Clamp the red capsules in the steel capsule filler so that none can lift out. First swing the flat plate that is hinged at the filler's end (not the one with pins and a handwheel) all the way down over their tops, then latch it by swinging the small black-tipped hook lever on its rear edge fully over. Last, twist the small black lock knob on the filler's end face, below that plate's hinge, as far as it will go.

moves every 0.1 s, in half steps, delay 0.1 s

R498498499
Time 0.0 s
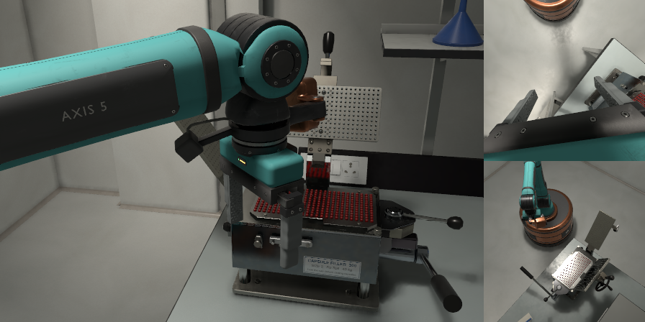C524 R504590381500600500447500585110

R492490507499498497500
R486478518497494496500
R471458539497488492500
R458440561495484488497
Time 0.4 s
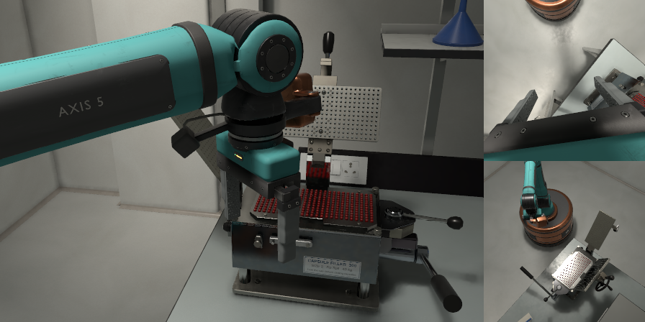C524 R502588382501600499446501584110

R447428578494480486500
R441422589492476485488
R438424594492474485500
R438426596492474485488
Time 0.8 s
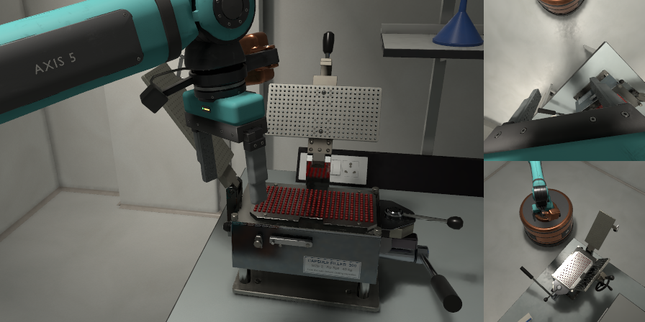C524 R494576395510599496436510576095

R434428599492476485500
R434432599492476485487
R432438602492476485500
R432444602493476483488
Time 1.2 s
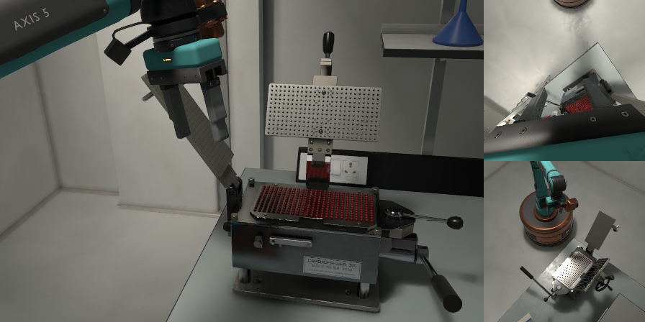C524 R483564413520598493427520566070

R430448606495476484500
R429452605495474484488
R429460608492474485500
R429466609492474485487
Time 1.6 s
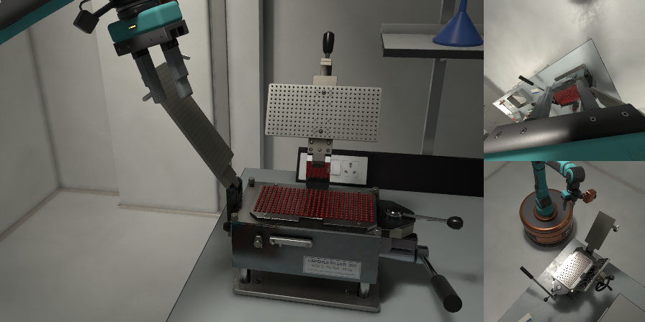C524 R472556431531595492421530553046

R428474611492476485500
R428478611492476485500
R426486610492476485500
R425492612492476485500
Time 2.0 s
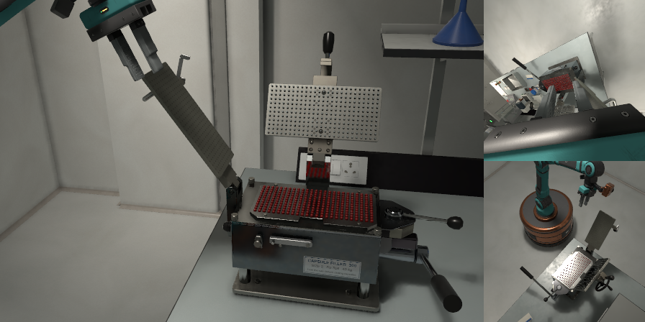C524 R459552450541591492417540539033

R426500610492476485500
R429506609492476485497
R438508596494478486500
R451508574497482489500
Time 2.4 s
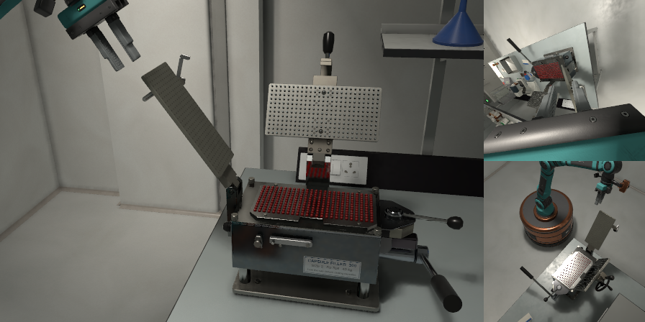C524 R447552470550587494417549525030

R468506544
R484502519499494497500
R495498504501498498500
hold
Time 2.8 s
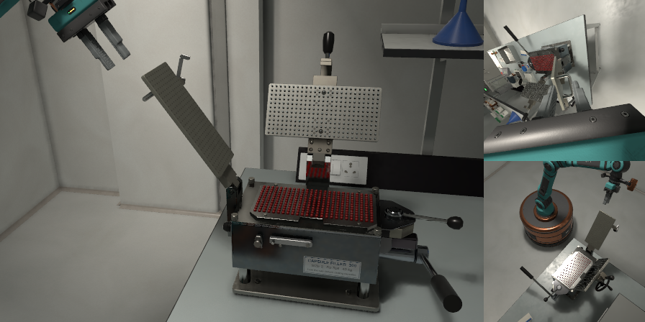C524 R442553478553584496417553519030

hold
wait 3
R498496495
R499494493
hold
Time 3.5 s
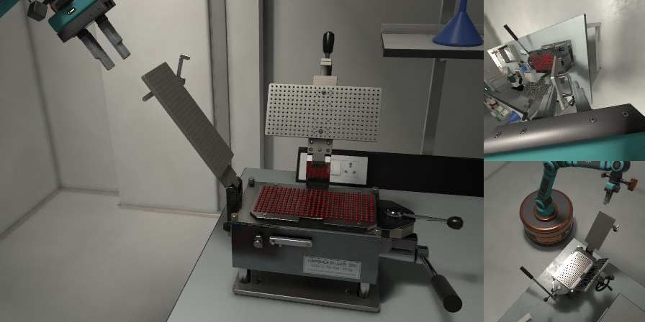C524 R442553478554584497418553519030

hold
hold
R500508504501498494500
R502520514502496487500
R507540526505492478500
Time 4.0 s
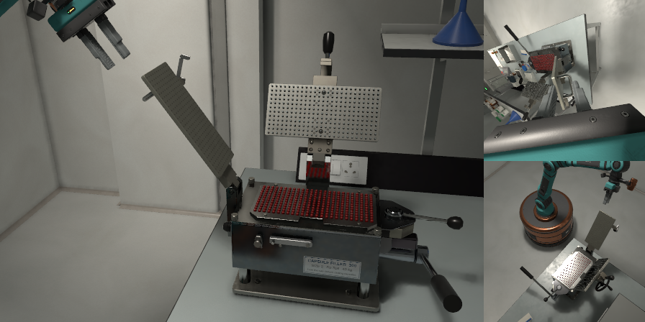C524 R442553478554584497418554519030

R514554534506490470500
R527562534507488463500
R537564532506486462500
R549562527506488467500
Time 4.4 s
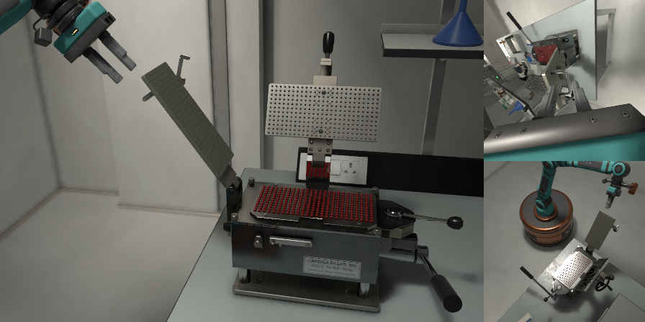C524 R444562483567575502426565517030

R553556520504490475500
R548544511
R538532506
R522518500
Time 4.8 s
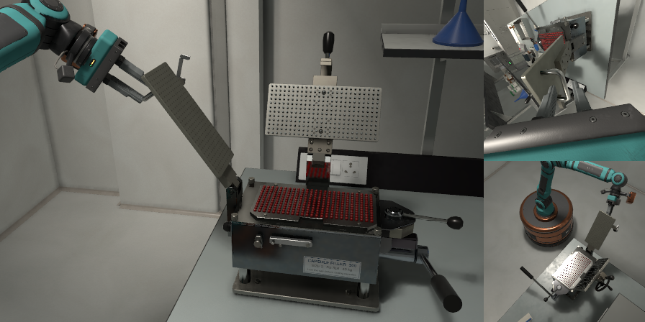C524 R453572488578563508437576514030

R510506498503500499500
R502498496
R499496497501500498470
R499498497500500500500
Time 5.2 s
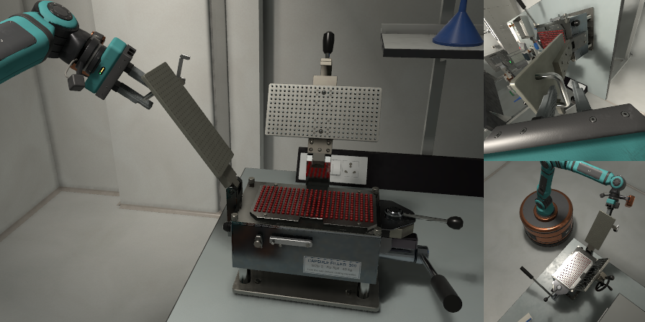C524 R456575488578562508438577515030

R499498497
hold
R499498497
R509490496498498504500
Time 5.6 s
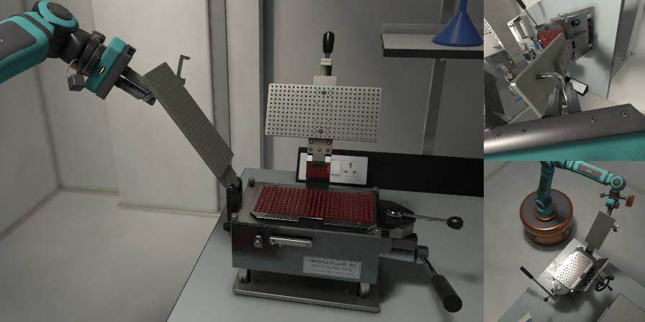C524 R456574488578562508438577516010

R522478491499498506500
R550460485501498512500
R578442479502498514500
R604434472503498517500
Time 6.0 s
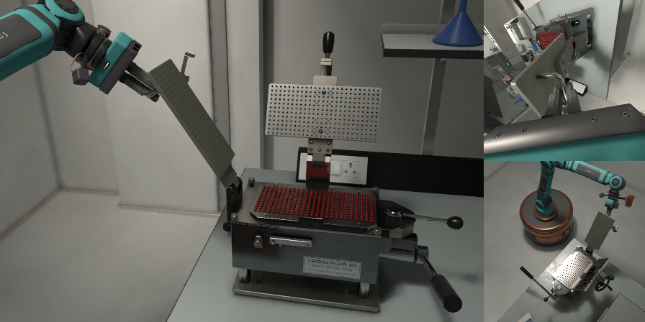C524 R459571487575565508434573516010

R619438469504496518500
R629448467504496518500
R632458466504496518500
R634472465503498520500
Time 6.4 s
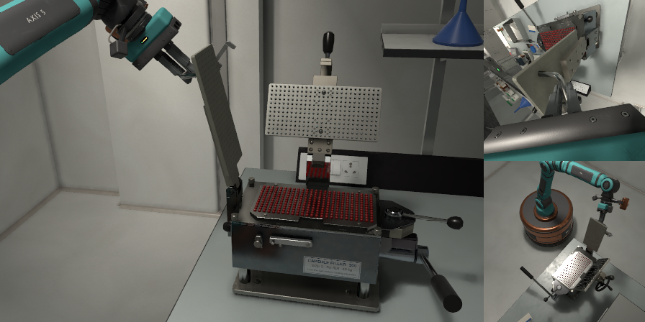C524 R478562483567573511426565519010

R636484466503498520500
R637498464503498520500
R634510465503498520500
R630524465505496521500
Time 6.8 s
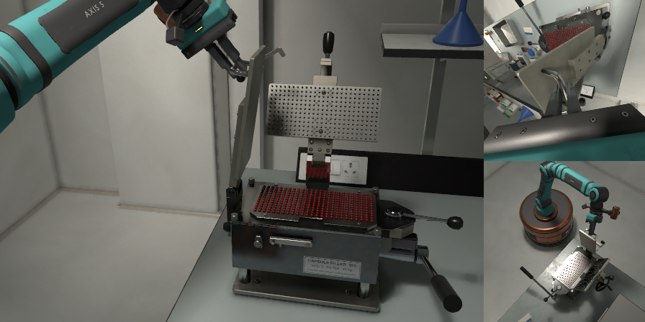C524 R502560478557581512418554520010

R625534467505498521500
R620546467505498521500
R615558469503498520500
R609568470505498521500
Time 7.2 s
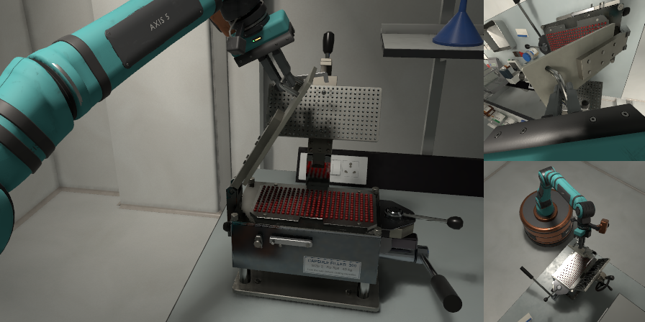C524 R523567472546587515412543522010

R602578471505498521500
R591588475505498521500
R582594476505498521500
R571602480505500521500
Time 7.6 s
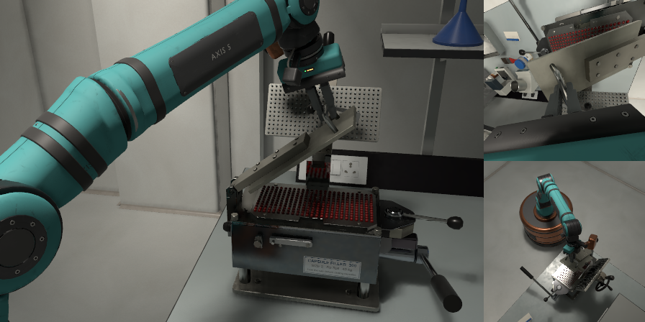C524 R542582468535592518407531522010

R561608482505500521500
R548610484505500521500
R538608488503500520500
R525592490503500517500
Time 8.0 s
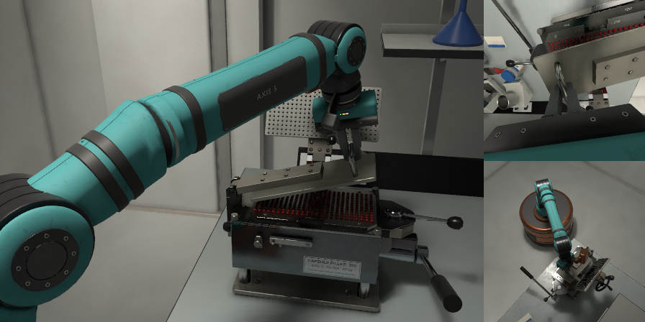C524 R553602466523595522404518522010

R514572494503500513500
R505538494503500508500
R502518496502500505500
R499500497
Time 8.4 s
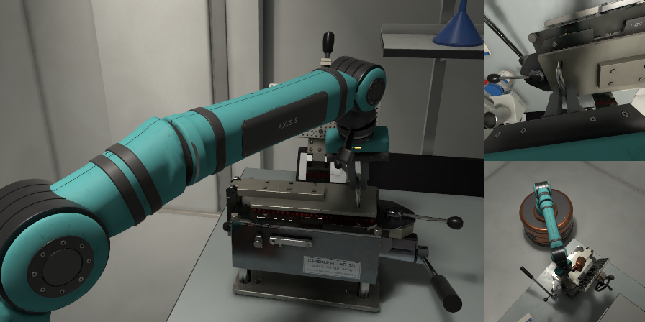C524 R556616465515596523403510522010

R497494496
hold
hold
R499500497500500500530
hold
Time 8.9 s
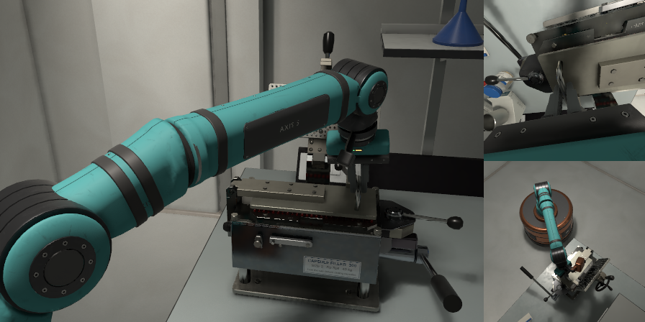C524 R556617465514596523403509522010

hold
hold
R499498497
R496484498504500497500
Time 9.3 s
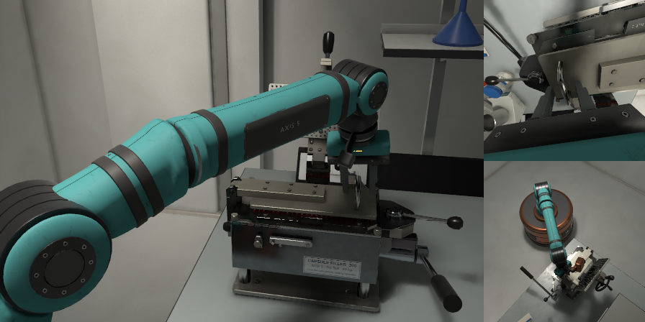C524 R556617465514596523403509522040

R492472498506498492500
R485458508513498484500
R476454521516496477500
R471460539521494472500
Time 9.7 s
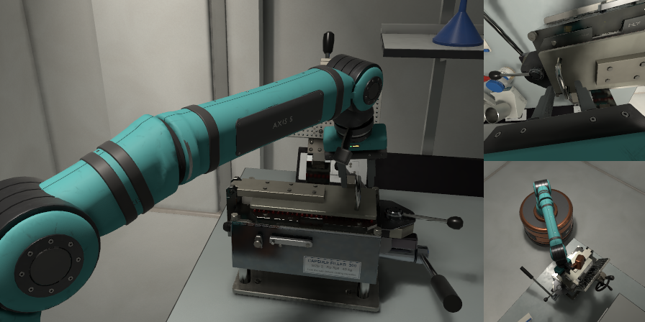C524 R555613465519594527403513522040

R469470552522492471500
R475486559523492469500
R480500562523494469500
R487512561522494471500
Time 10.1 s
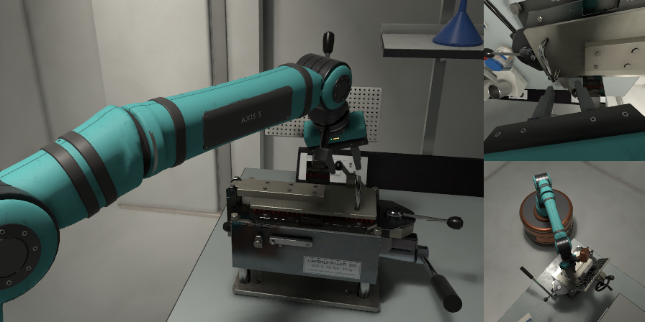C524 R550609474533586540406527521040

R497522555519494476500
R504526545513496484500
R509526531
R507516517
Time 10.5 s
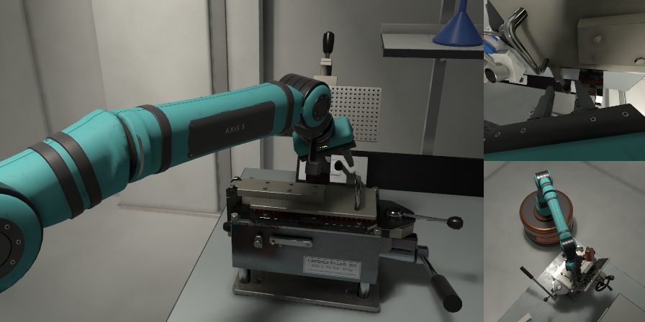C524 R550613484542577548409537521040

hold
hold
R499498497500500500460
hold
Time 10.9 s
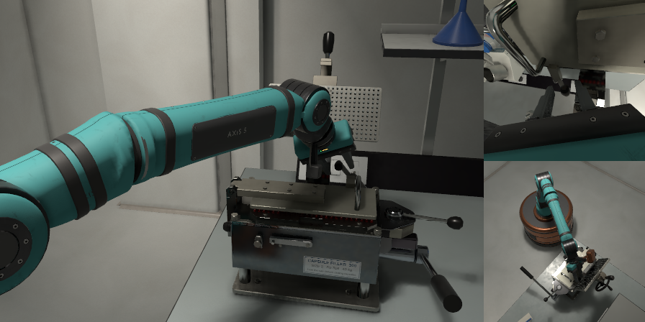C524 R550614485543576549410537521040

hold
R499498497
hold
R502496496502500505500
R505492496503500511500
R510490494505500521500
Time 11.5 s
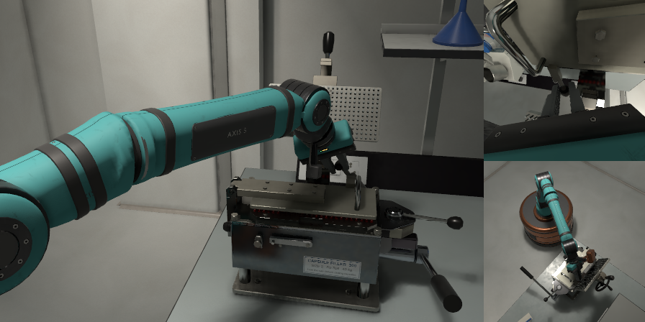C524 R550614485543576549410537521018

R517486493506500528500
R522486491508500533500
R528486489510500534500
R532488490510502532500
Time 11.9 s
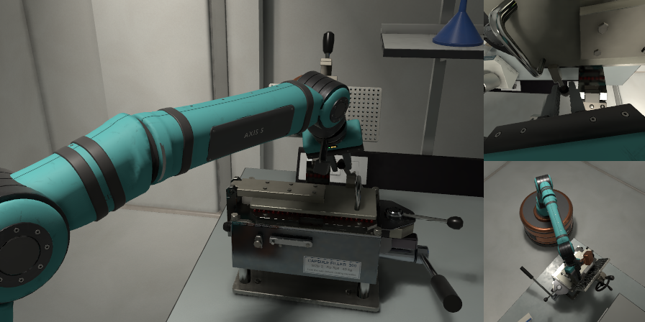C524 R552613485529581552405521521018

R532492490507502530500
R530496490506502523500
R525498490503502517500
R518500491503502508500
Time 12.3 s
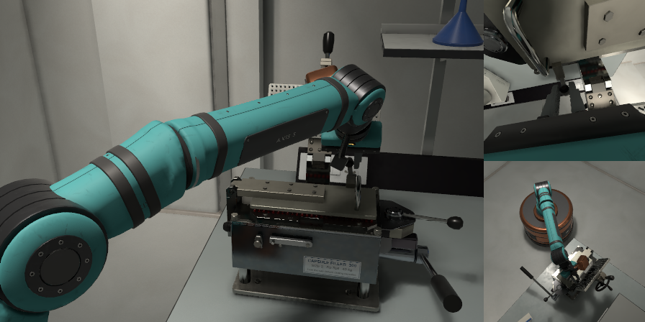C524 R555612484512582556402500522019

hold
R509500496
R512500495
hold
R510500494499504497521
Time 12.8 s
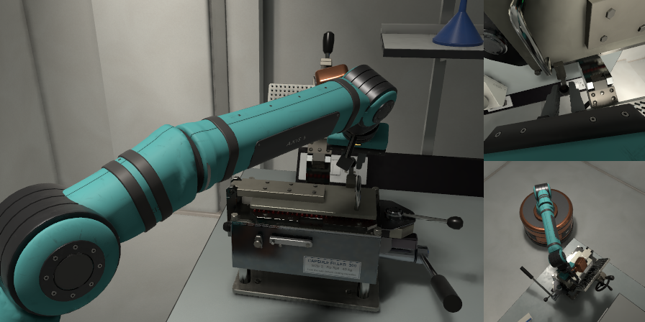C524 R556612484508582557402495521018

hold
hold
R496494498
R494492499500500500500
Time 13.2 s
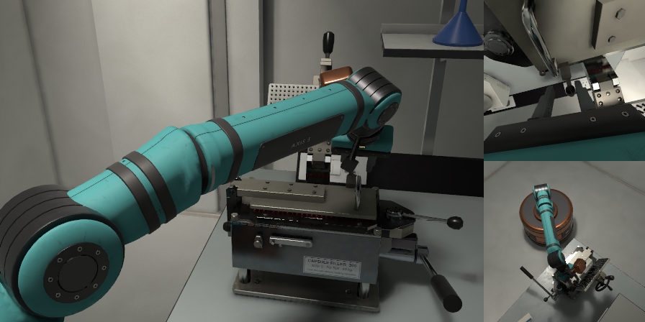C524 R558613483510582557403496523039

R488482492
R480466481499502497500
R464448466497510487500
R446438457497520476500
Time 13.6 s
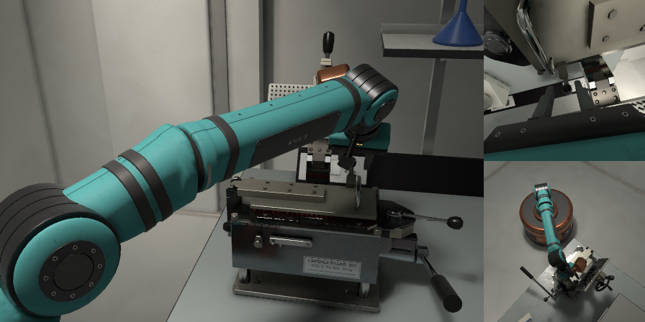C524 R557611483510582557403496523039

R422440458497528467500
R409448463497530462500
R400460472495532462500
R396470476495532462500
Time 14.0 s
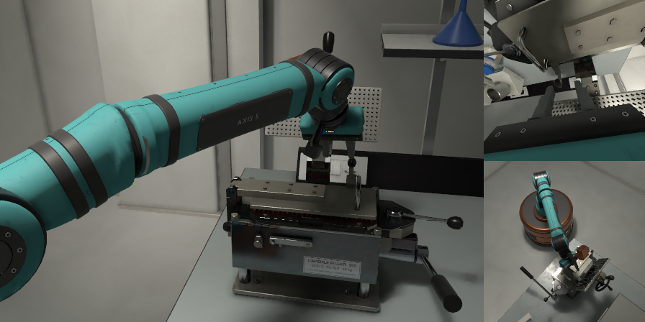C524 R545601476530580552407512536039

R392478479495532462500
R390484482495530462500
R390490482495530462500
R391498485494530463500
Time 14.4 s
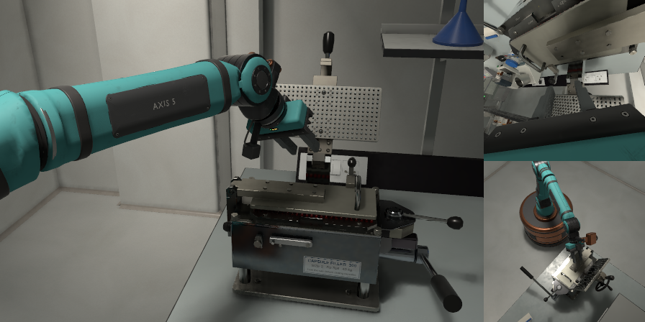C524 R528598473556571542421533551039

R391504485494532463500
R391510485495532462500
R393518486495532462500
R395524487495532462500
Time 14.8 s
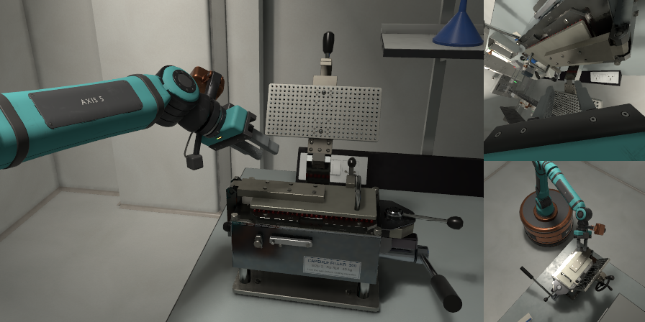C524 R509599470577558527440550562039

R398536489495532462500
R403544489495532462500
R410556488495532462500
R419566488495532462500
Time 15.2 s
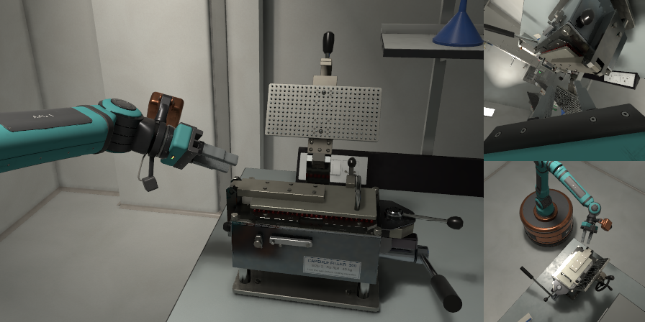C524 R491604469591539510465563569039

R432582488495532462500
R446592486495532462500
R470598485494532463500
R488598483495532466500
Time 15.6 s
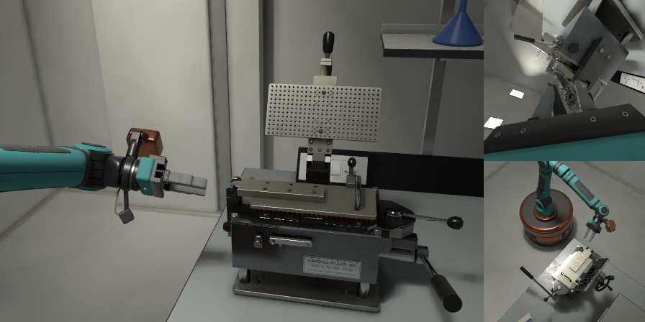C524 R479617467598517493493570572039

R505586485495524475500
R514568487497516485500
R512538490
hold
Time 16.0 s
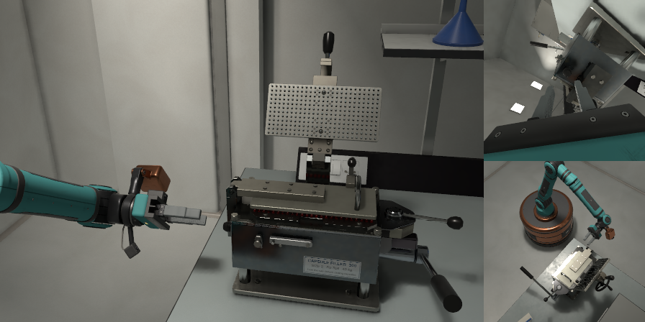C524 R478633465598501478515571569039

R502502496
R499498497500500500500
hold
R504498497
R516498495
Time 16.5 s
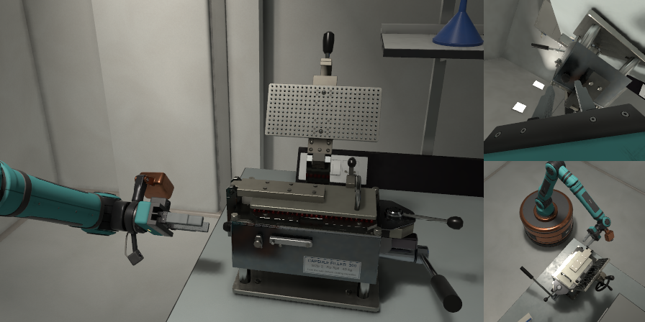C524 R479635465597500477516571569039

R534498490
R554498487
R564498485
R559500485
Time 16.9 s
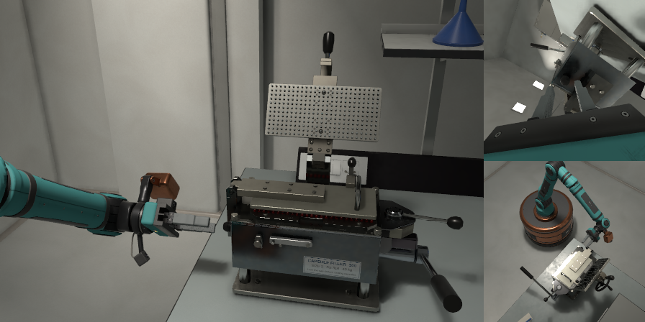C524 R483635464597500477516571569039

R545498487
R525498490
R512496495
hold
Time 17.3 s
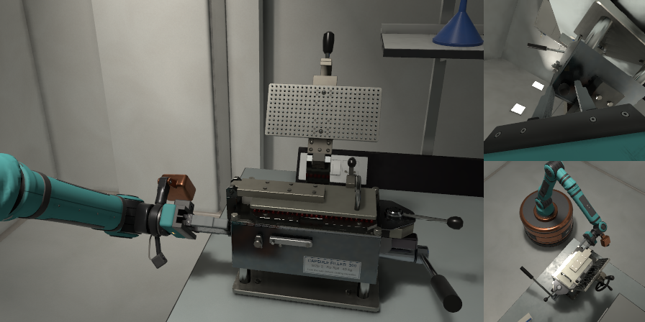C524 R492635462597500477516571569039

R499496497500500500461
hold
hold
R499498497
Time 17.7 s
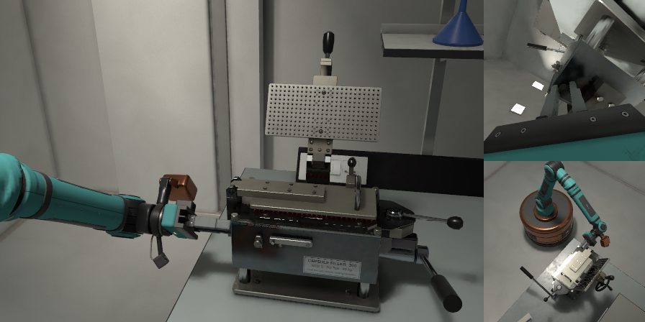C524 R492635462597500477516571569021

R499498497497500501500
R499498497475500505500
R499498497446500513500
R499498497410500522500
R499498497385500527500
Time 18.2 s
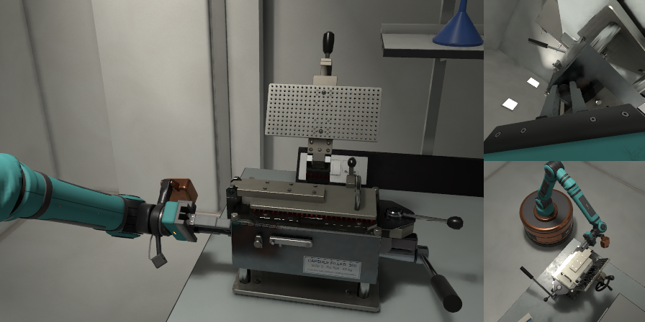C524 R492635462597500477513583555021

R499498497370500530500
R499498497365500532500
R499498497365500532500
R499498497365500532500
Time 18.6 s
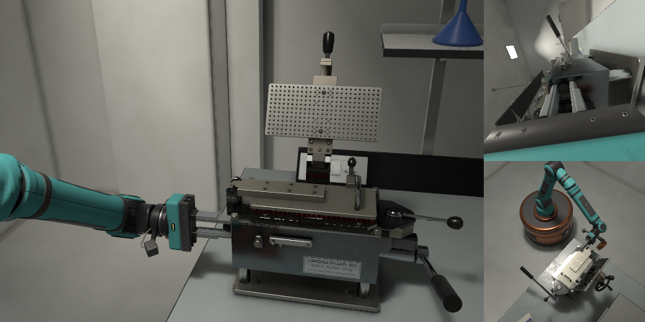C524 R492635462597500477497599484021

R499500497365500532500
R499500497365500532500
R499500497363502531500
R499500497363502531500
